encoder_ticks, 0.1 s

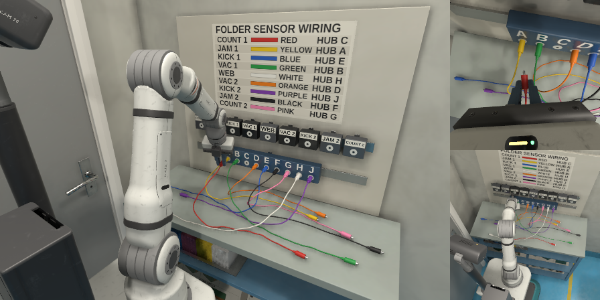R joints -17 12 115 4 32 -8, 551 155 160, 32 14 -94, 37 -93 -1, 13. Torso joints 464. Base. Camera -228 -434 671, 73 53 -43, 58 -82 -3
1859,2190,3361,2096,2413,1954,13,464,0,0,2048

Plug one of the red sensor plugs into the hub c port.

1899,2216,3327,2052,2420,2055,0,464,0,0,2048
